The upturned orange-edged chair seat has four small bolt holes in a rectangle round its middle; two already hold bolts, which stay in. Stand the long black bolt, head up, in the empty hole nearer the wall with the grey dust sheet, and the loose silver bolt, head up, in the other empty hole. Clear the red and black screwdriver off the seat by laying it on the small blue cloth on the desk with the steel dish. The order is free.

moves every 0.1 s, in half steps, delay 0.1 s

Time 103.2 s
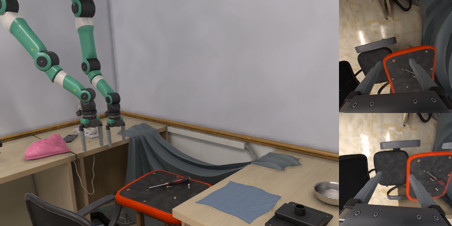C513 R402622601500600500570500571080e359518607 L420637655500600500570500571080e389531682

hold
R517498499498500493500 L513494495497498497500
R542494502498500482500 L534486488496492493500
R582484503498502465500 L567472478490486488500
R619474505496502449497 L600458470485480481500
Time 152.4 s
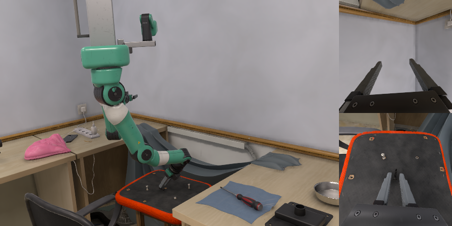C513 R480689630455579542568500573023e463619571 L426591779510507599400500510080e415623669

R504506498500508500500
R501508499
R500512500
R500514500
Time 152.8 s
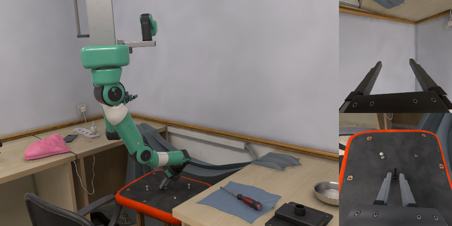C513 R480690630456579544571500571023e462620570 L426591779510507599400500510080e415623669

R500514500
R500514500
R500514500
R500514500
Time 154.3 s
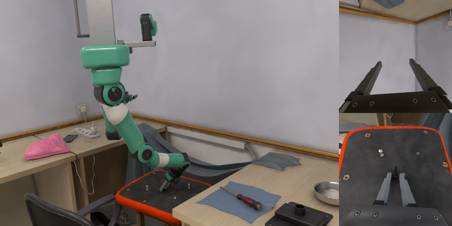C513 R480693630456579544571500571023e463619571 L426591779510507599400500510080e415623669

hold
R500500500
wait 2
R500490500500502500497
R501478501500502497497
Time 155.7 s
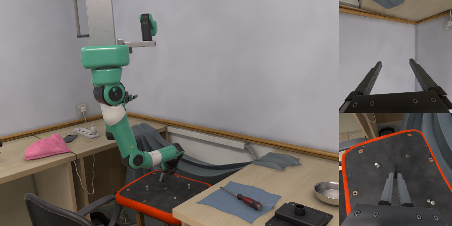C513 R480682634469582548592512538011e454623567 L426591779510507599400500510080e415623669

R496500540459602552500
R496500540459604552500
R496500540459606552500
R495500537461608551500
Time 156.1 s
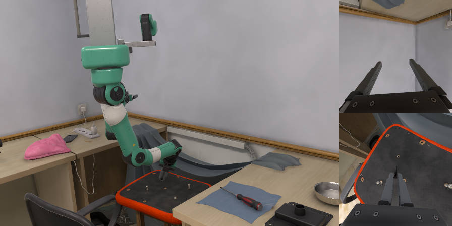C513 R479682641472584546587542476011e455621571 L426591779510507599400500510080e415623669

R495500537461610551500
R495500537462610549500
R497500538463610551500
R497500538465610549500
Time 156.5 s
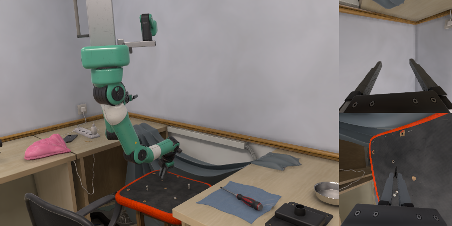C513 R478682647475587543541550424011e456620575 L426591779510507599400500510080e415623669

R497500538465612549500
R494500538465614546500
R494500538465614546500
R495500537466612545500
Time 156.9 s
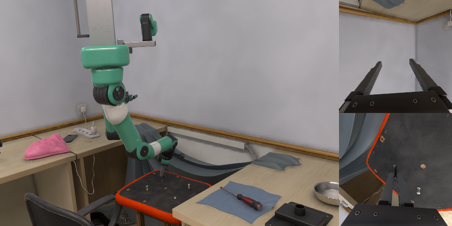C513 R478682653477588541473534410011e458618581 L426591779510507599400500510080e415623669

R495504534469604542500
R497508530471592536500
R496512521477568528500
R499514513485544519500
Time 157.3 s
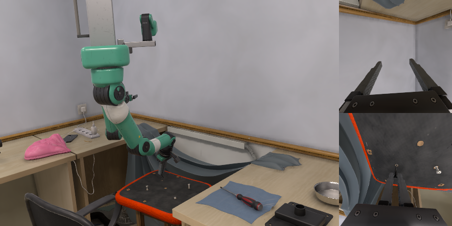C513 R477683659479590537422507438011e459615587 L426591779510507599400500510080e415623669

R500510506492524509500
hold
hold
hold
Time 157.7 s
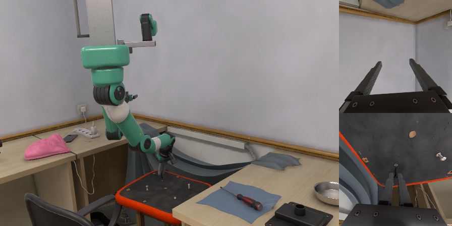C513 R477685660479591536413500450011e460614588 L426591779510507599400500510080e415623669

hold
R500502500503498500500
R500506500506498500500
R500510500507496501500
R500512500
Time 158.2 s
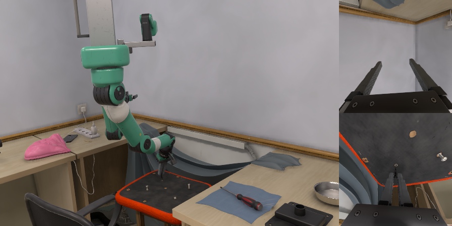C513 R477685660479590537414501449011e460614587 L426591779510507599400500510080e415623669

R499512501504498501500
R499510501
R497506503
R497504503
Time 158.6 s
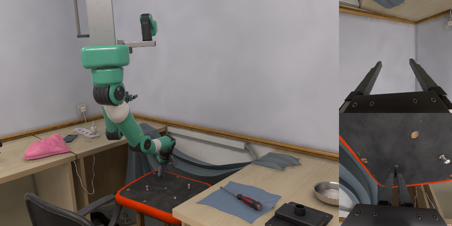C513 R477687660478589539414501449011e460614587 L426591779510507599400500510080e415623669

hold
R499502504
hold
R499502501501500501500
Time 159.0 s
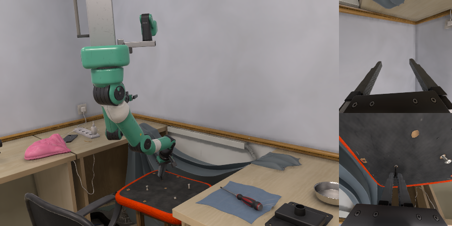C513 R476688661478589539414501449011e460614588 L426591779510507599400500510080e415623669

R499500501506500503500
R501500499513500507500
R503500497520500511500
R504500493525500515500
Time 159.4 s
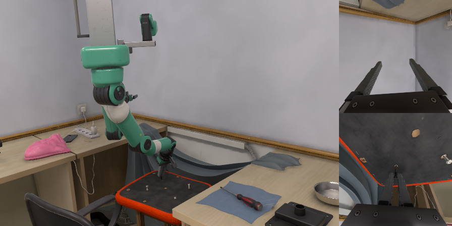C513 R476688661475586544414502449011e460615586 L426591779510507599400500510080e415623669

R504500493525500515500
R505502491525500515500
R504502493525500515500
R504502493525500515500
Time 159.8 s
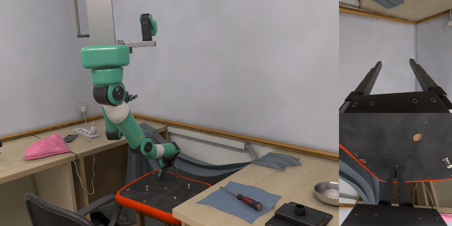C513 R477688659468577556414502449011e462616582 L426591779510507599400500510080e415623669

R504502493525500515500
R504502496520502511500
R503500497
R501500499506500503500
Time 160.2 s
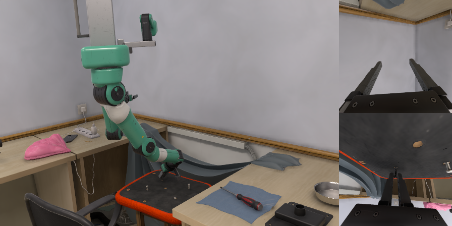C513 R478688659464567565414502449011e465615581 L426591779510507599400500510080e415623669

R500500500501500501500
hold
hold
R500500500500500500511
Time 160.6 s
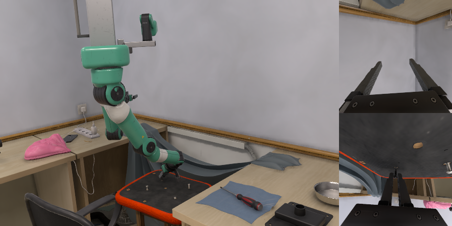C513 R478688658463566565414502449011e466615581 L426591779510507599400500510080e415623669

hold
hold
hold
R500498500
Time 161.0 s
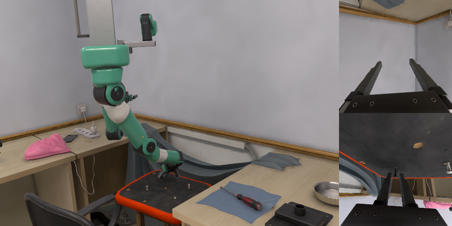C513 R478688658463566565414502449022e466615581 L426591779510507599400500510080e415623669

R501492499
R503480494
R507464490
R508446486500500500507
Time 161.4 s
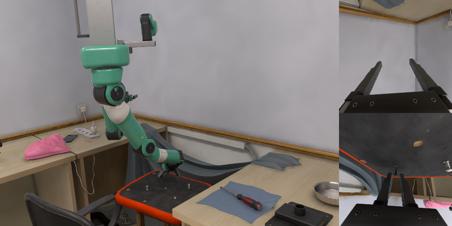C513 R478685658463566565414502449022e464616579 L426591779510507599400500510080e415623669

R507426487
R505412489500500500513
R503406491
R501410496500500500503
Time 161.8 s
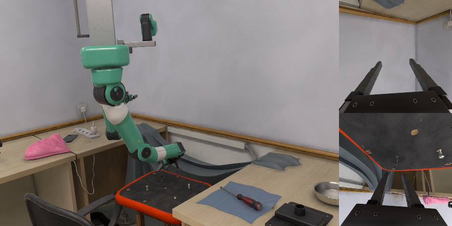C513 R479672656464567565414502450038e460619574 L426591779510507599400500510080e415623669

R500428497
R500448500
R499472501500498503500
hold
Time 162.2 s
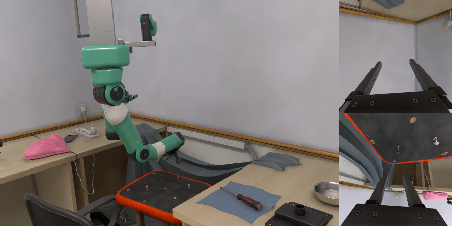C513 R479662655464567565414502450041e459620573 L426591779510507599400500510080e415623669

hold
hold
hold
hold
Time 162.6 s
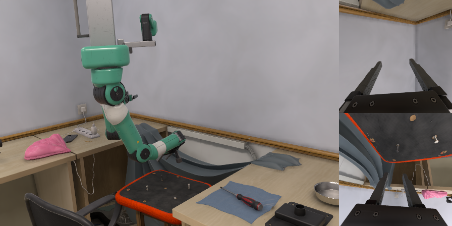C513 R479662656463567565414501449041e460619574 L426591779510507599400500510080e415623669

hold
hold
hold
hold
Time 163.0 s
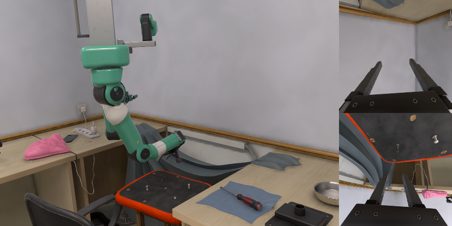C513 R479662656463566565414501449041e460619574 L426591779510507599400500510080e415623669

hold
hold
hold
hold
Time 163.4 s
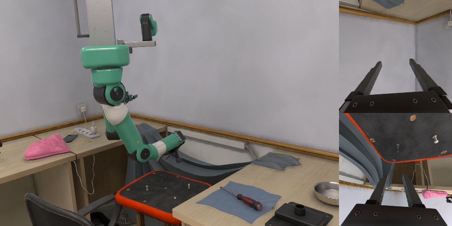C513 R479662656463566565414501449041e460619574 L426591779510507599400500510080e415623669

done
